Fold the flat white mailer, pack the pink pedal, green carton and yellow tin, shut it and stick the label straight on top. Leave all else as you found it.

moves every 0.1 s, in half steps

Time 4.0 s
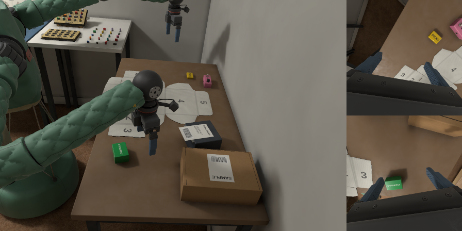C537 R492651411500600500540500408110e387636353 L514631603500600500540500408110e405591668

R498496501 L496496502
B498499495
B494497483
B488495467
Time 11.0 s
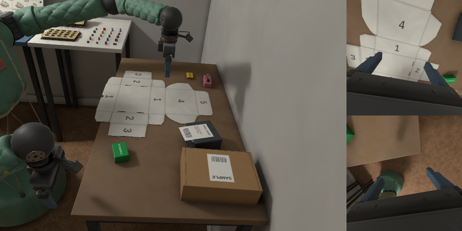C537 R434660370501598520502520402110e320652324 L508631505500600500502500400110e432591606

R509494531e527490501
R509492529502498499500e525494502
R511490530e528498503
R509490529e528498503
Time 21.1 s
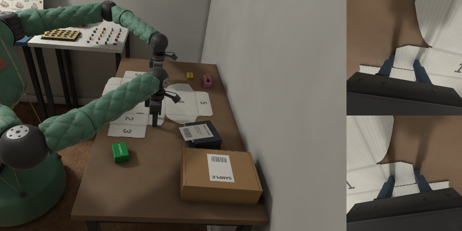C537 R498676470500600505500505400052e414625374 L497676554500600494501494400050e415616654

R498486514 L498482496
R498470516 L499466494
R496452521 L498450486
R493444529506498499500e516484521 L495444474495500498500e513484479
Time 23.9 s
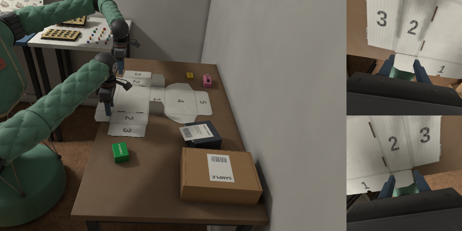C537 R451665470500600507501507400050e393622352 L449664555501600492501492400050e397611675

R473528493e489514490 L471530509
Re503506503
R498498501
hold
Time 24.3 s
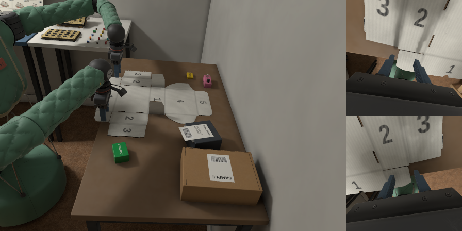C537 R446671468500600507501507400050e391623351 L444670557500600493501493400050e395612677

hold
L498496501
R497496503 L497496503
hold
hold
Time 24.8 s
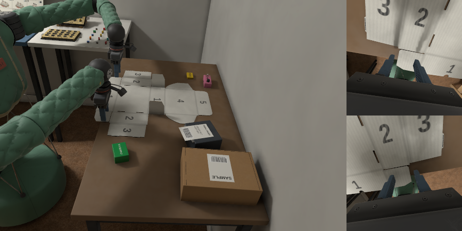C537 R445670468500600507501507400050e391623351 L444670557500600493501493400050e395612677

hold
R496510502 L497510499
R496522502 L497524499
R496530502 L496530500
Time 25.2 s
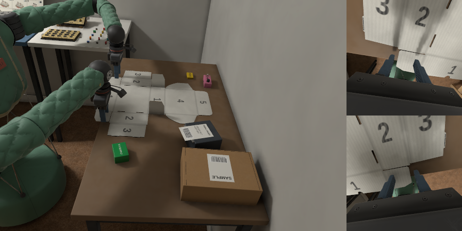C537 R445673468500600507501507400050e391624351 L444673557500600493501493400050e395614677

R495528504 L497528499
R496516515 L498516490
R497504523 L497504479
R496504521 L498502481
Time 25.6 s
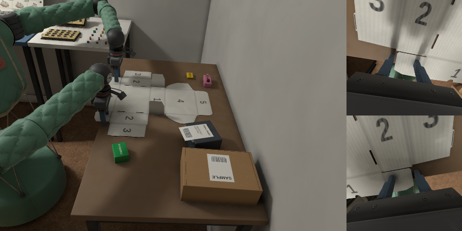C537 R445676470500600506501506400050e393625352 L444676555500600493501493400052e397615676

R498502514 L499500487
R498490510503500501500 L499488494
R499476512 L499474492
R497458517 L496456486
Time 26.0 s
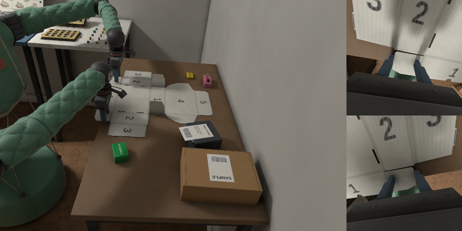C537 R445675471499600505501505400052e394625353 L444674554500600494501494400052e398615675

R495448524 L496448477
R497448537506500499500 L498448466493500499500
R497456547513500501495e525488522 L497456455488500499494e519490478
R497464567524500500500 L497464435476502500500e518502481
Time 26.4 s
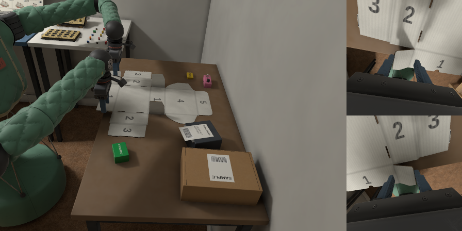C537 R445665475500600506501506400053e398620356 L444665550500600493502493400053e400610671

R497480582535500500500 L498480422465502500481e516524486
R499508590542498501484 L499508415459502501500e517550488
R499538586543498503484 L500538417461502500500e515566493
R500566572537500503500 L499564430466500502500e511570495
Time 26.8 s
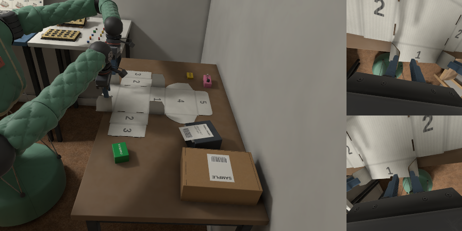C537 R444657492500595530501530405029e401622360 L444657533501595469501469405030e404613669

R499582555529500500500 L500580445472500502500e508572494
R497556538517500499500 L499556463e508554494
R491526519 L490526483e508526490
R490478498491500500500 L489476505510500498500e512480484
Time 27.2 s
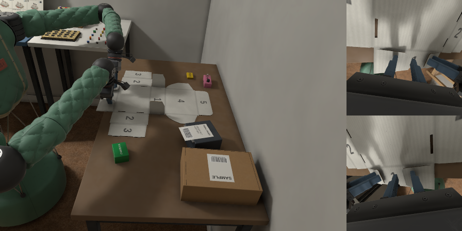C537 R445672501499591541501541409032e402632360 L445671525500591458501458409034e405623667

R495434478478500499500 L493426527523500498500e512440482
R500406467472500495500 L496402539532498492500e508418483
R502414464471502489500 L488418542532498483500e501424487
R506436464474504472500 L478450545531494466500e489434500
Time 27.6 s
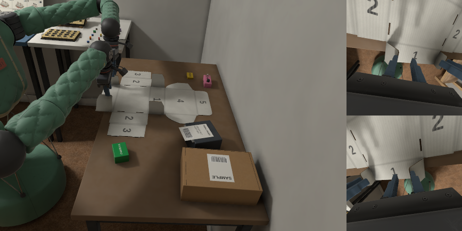C537 R445656494503597524501524403032e404619363 L443655532506597477500477403034e406608665

R509466465476506456503 L469488549530492449503e482454513
R510486465478506446500 L462508548528494441500e483468512
R513492466480506441504 L463510545524494441500e488476503
R513496466482506440500 L477506528514496463500e496492502
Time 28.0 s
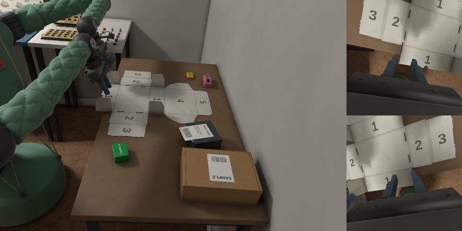C537 R447652487539592508503508400036e401613360 L436655542545589498500497400037e402598668

R512494468485506443500
R507496481490504463500
L498498501500500500500
L498498501
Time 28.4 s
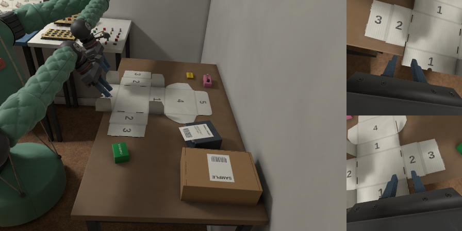C537 R449651483563578501501500400036e399613358 L435656543550587500501500400037e401598668

hold
hold
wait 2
R498500501
hold
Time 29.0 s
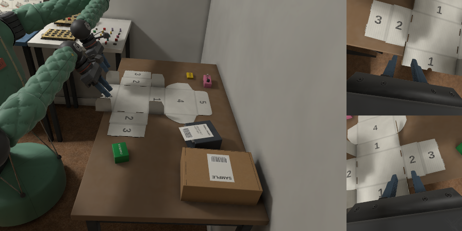C537 R449652483563578501501500400036e399613358 L435656543550587500501500400037e401598668

hold
hold
L509518500500500500496
L522540499500500500493
R500498500 L528552498
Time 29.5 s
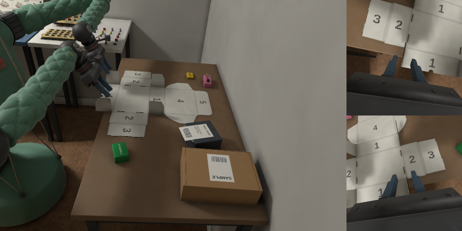C537 R449651483563578501501500400036e399613358 L437658543550587500501500400035e403601667

L525546497500500500496
L517534499
L508516499e505510498
L502506499
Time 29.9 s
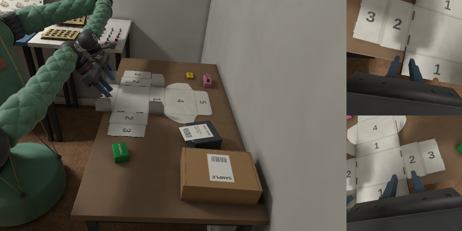C537 R449652482563578501501500400036e399613358 L442668542550587500501500400025e404606666

hold
hold
L498498501500500500475
hold
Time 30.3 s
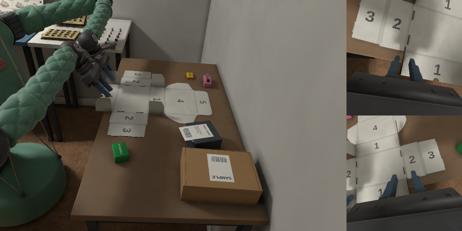C537 R449652482563578501501500400036e399613358 L442668542550587500501500400024e404605666

hold
hold
hold
hold
L509492500500500529500
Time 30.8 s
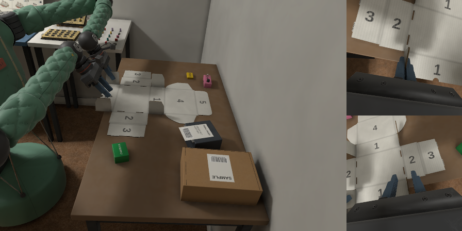C537 R449652482563578501501500400036e399613358 L442668542550587500501500400002e404605666

L518486501499498557500
L522486501501498570500
L524488500499500571500
L524490500500500572500e535520460
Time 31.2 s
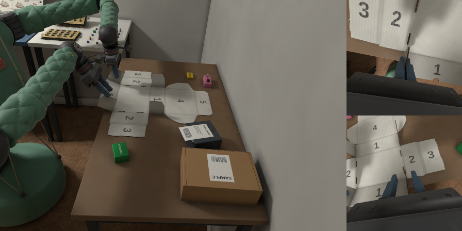C537 R449652482563578500501500400036e399613358 L447666542507600500501500400002e407606663

R501502502500500500494 L524494500500498572500e541526451
R517532503 L524498500500498572500e545536445
R533560505500500500490 L522502501499500566500e543542445
R528554503 L514502502500500544500
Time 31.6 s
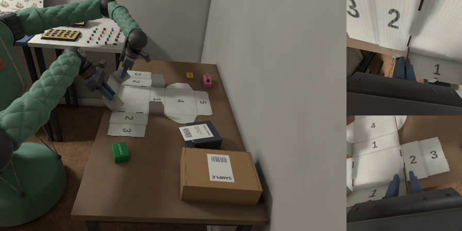C537 R453659483562578500501500400026e400617359 L452665542457590499501499400002e415611653

R512526503499500498474
R501504502
hold
hold
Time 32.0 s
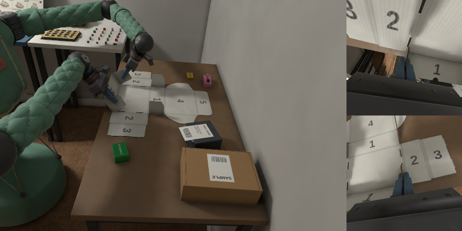C537 R455662483563578500501500400002e400619359 L453665542451587499502499400002e416613652

hold
hold
L501498502501502502515
L501496502501500502532
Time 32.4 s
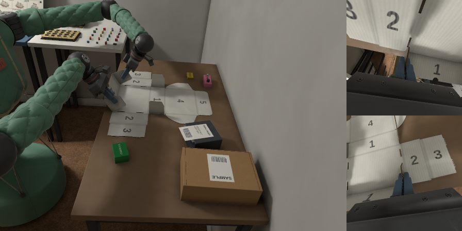C537 R455662483563578500501500400002e401619359 L453666542450587499501499400002e416613652

hold
R498498501499500503500 L501496502
R504500500500500515500 L503496501
R512504501500500529500 L513496501
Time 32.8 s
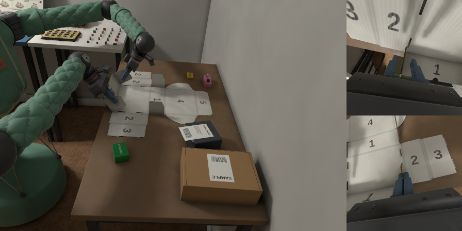C537 R456663483560580501501500400002e401619359 L454665542450586499502500400034e417613651

R514506502499500538500 L549498502
R514508502499500538500e520496520 L586502505
R514508502498500536500e521494523 L603504504501500502500
R513508501498500536500 L606502503502500504500e539510430
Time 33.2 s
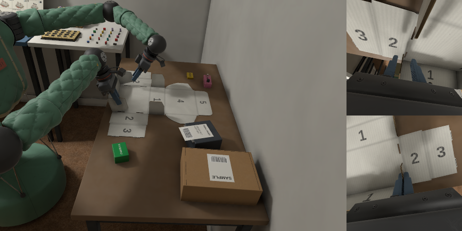C537 R459664483540592501501500400002e404617362 L467666543449586499502500400034e421614644

R512510501500500535500 L602502503499502503500e540490423
R510508502499502531500 L605500504498502501496e535474421
R503506503500500520500 L597504502500500500500e538488413
R501500502 L585504499502500499492
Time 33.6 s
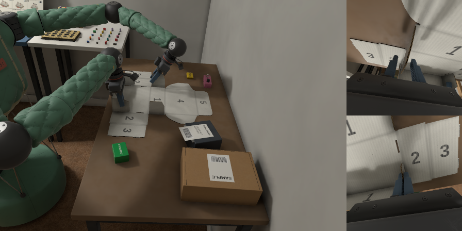C537 R462667483516599500501500400002e407617366 L492667543447584499501500400030e428610630

R498496501501500502500 L556502497
L527500501
L508498503
hold
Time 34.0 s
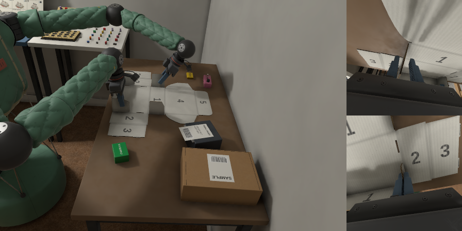C537 R462667483516599500501500400002e407617366 L500668543447585500501500400026e430611623

hold
L498496501500500500474
hold
hold
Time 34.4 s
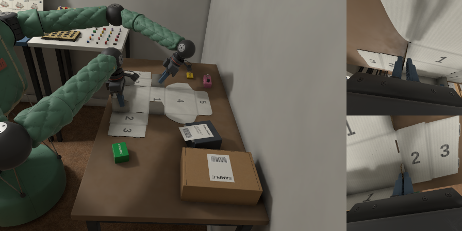C537 R462666483516599500501500400002e407617366 L500668543447585500501500400003e431611623

L498498501
hold
hold
L490490502499500474500
L481482502500500447500e471464563
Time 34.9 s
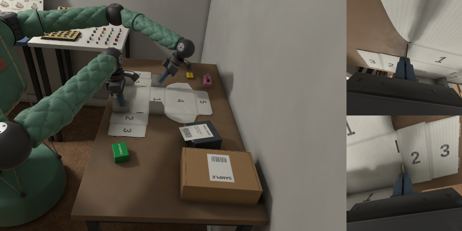C537 R462667483516599500501500400002e407617366 L500668543448586500501500400002e429609626

L473478503500500436500e462456576
L472480502501502438500e459462571
L472484502500502436500
L472486502501502438500
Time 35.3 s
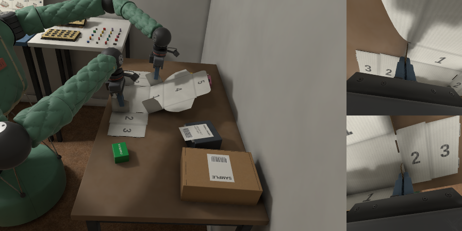C537 R461667483516599500501500400002e407617366 L494663542498600501502501400002e419599643

L470492502501502438500
L470494501501502438500e468488545
L468500501502502440500e473496538
L468504501502502440500e479504531
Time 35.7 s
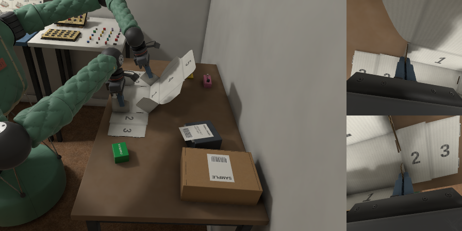C537 R462667483515599500501500400002e407617366 L489662542538593501502501400002e411595655

L469508503502502440500
L470510502501502445500
L475512503502500451500
L483512501503500462500e507530501
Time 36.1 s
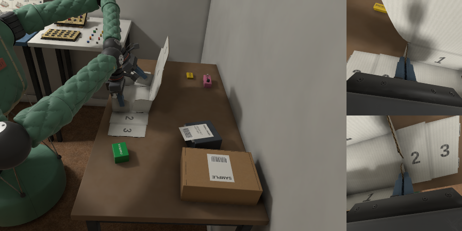C537 R462667483516599500501500400002e407617366 L483663542574567501502500400002e408599660

R498498501 L487510499501500469500e509526496
R498498501500500500520 L489510500501500473500
R498494501 L494506501502500486500
R498492501 L496504502
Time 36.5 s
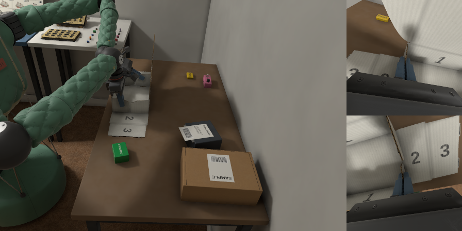C537 R462667483516599500501500400006e407617366 L480664542586550502502500400002e409603660

R498490501
R498482501
R498450501
R501424493498500501494
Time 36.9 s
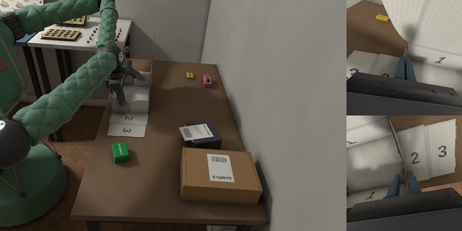C537 R462662483516599500501500400022e407615366 L480665542586550502502500400002e409603660

R508440459500500504500
R518474422501500508490 L499504503500500496500
R524498397500500511500
R524506393500500511496e454514455
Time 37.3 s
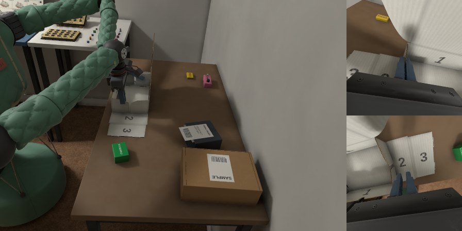C537 R465654472511599501501500400011e399614359 L480665542586550502502500400002e409603660

R524508397500500511500e455510459
R524508397500500511495e460514465
R521522405500500511500e468520473
R519540419500500509500e471522476
